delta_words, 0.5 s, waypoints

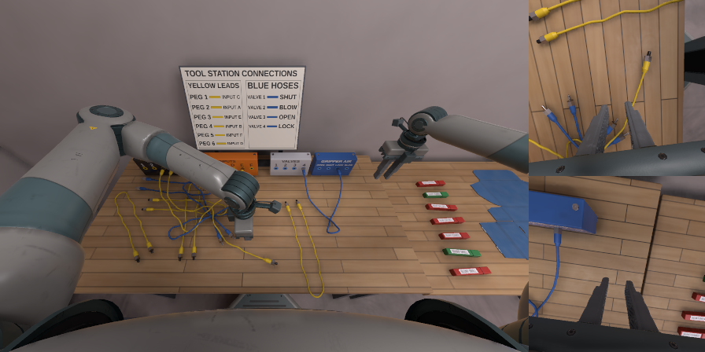R 474 584 455, 0 100 0, 100 0 -1, 30. L -57 610 232, -1 100 0, 5 0 -100, 30. Base. Head 0 52. Camera 701, 0 79 61, 100 0 0

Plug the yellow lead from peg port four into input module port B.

R right 0 tipaway 1 L right 86 down 4 near 58 cw 20 B500500500
